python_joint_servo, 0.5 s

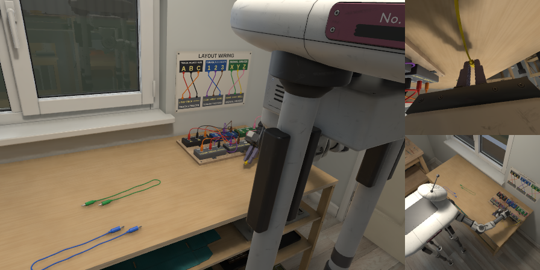R joints 80 77 -96 74 117 -96 68, 646 -262 43, -18 62 -76, -96 -29 -1, 11. Torso joints 680. Base. Camera -133 454 616, 78 -47 -41, -49 -87 7
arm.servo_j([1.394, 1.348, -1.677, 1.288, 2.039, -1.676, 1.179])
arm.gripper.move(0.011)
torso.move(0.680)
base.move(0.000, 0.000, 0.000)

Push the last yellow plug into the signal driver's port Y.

arm.servo_j([1.301, 1.530, -1.645, 1.296, 1.873, -1.621, 1.151])
arm.gripper.move(0.000)
